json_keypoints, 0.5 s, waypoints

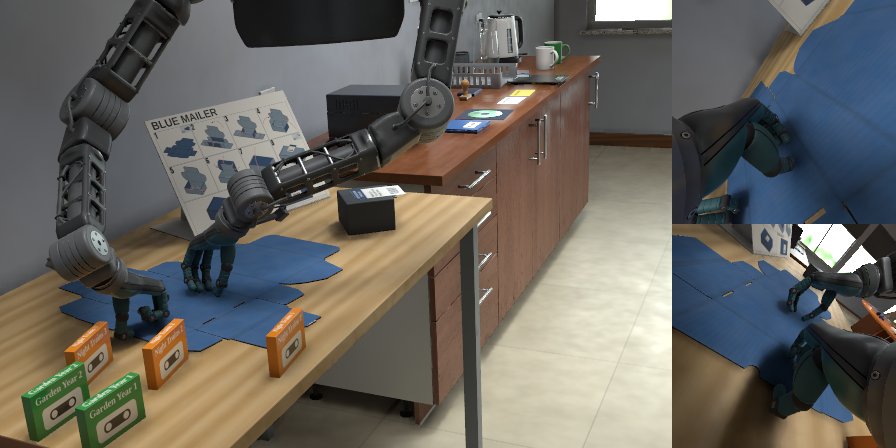R 388 -347 2, -5 3 -100, -79 61 6, 30, tips 16 16 108, 16 77 108, 6 44 74, -10 40 66. L 240 -245 17, 17 -18 -97, 71 70 -1, 23, tips 14 -28 123, 21 -62 123, 4 -69 125, -12 -70 122. Base. Camera 1818 10 644, -95 -1 -31, 2 100 -7
{"right": {"points": [394.0, -350.2, 122.0, 407.4, -362.3, 0.8, 368.3, -331.9, 3.6], "thumb": [16.3, 15.9, 107.9], "index": [15.9, 77.2, 107.7], "middle": [5.9, 43.6, 73.9], "ring": [-10.2, 40.1, 66.0]}, "left": {"points": [220.3, -223.5, 133.4, 255.5, -229.8, 16.8, 224.7, -260.3, 17.2], "thumb": [14.0, -27.5, 123.2], "index": [21.2, -62.5, 123.1], "middle": [4.0, -69.3, 125.5], "ring": [-12.5, -69.8, 121.7]}, "base": [0.0, 0.0, 0.000]}

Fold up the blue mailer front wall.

{"right": {"points": [382.7, -342.5, 144.8, 384.8, -345.6, 23.8, 359.6, -325.9, 27.1], "thumb": [16.2, 23.8, 100.9], "index": [15.4, 77.4, 106.9], "middle": [5.9, 43.6, 74.0], "ring": [-10.2, 40.1, 66.1]}, "left": {"points": [222.4, -215.7, 113.8, 269.0, -210.2, -1.8, 221.3, -258.6, -3.4], "thumb": [15.6, -13.0, 125.7], "index": [19.9, -83.0, 127.9], "middle": [4.1, -69.5, 125.6], "ring": [-12.5, -69.7, 121.7]}, "base": [-0.1, 0.0, 0.000]}
